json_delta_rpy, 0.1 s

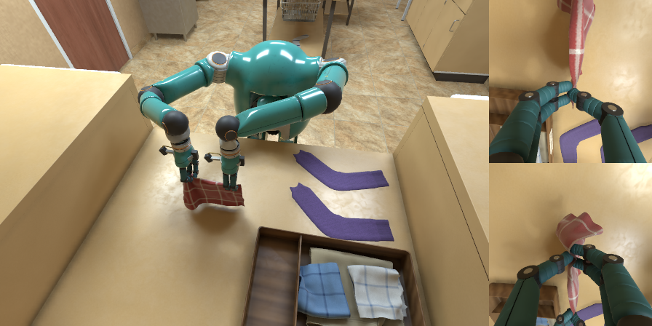R 541 -211 171, 9 1 -100, -100 -3 -10, 0, tips 0 -4 142, 12 7 144, -12 7 145. L 540 -58 172, 11 0 -99, -99 -2 -11, 0, tips 0 4 142, 12 -6 144, -12 -6 144. Base. Camera 1010 120 878, -62 -17 -77, -22 98 -5

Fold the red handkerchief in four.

{"right": {"position": {"x": -6.5, "y": 2.2, "z": 1.5}, "rotation": {"roll": 0.0, "pitch": -0.4, "yaw": 0.0}}, "left": {"position": {"x": -6.5, "y": 1.5, "z": 1.4}}}
